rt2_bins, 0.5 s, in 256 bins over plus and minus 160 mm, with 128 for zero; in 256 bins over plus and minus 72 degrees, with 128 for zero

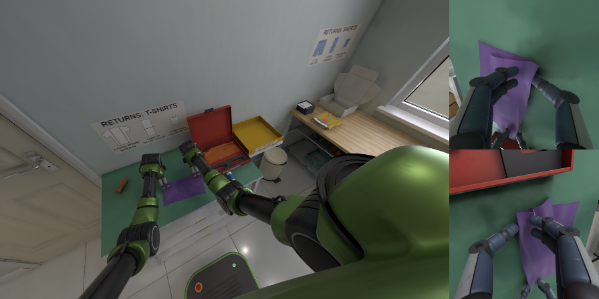R 645 -92 807, -31 0 -95, -95 5 31, 19, tips 0 -18 145, 12 17 146, -12 18 147. L 643 96 807, -31 0 -95, 95 8 -31, 18, tips 0 18 146, 12 -16 147, -12 -17 147. Base. Camera 106 -34 1615, 59 -29 -75, -43 -90 0

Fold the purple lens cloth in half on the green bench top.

0 133 128 130 128 128 128 192 128 125 128 128 132 128 128 132 128 133 129 131 128 128 128 193 128 130 128 128 125 128 128 125 128 128 128 128
